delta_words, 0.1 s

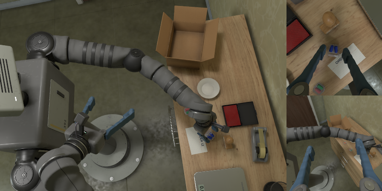R -202 734 210, 33 57 75, 93 -9 -34, 124. L 143 1195 200, 23 95 -20, -65 0 -76, 50. Camera 1239, -13 94 32, 99 14 0

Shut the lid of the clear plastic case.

L up 2 tipaway 0
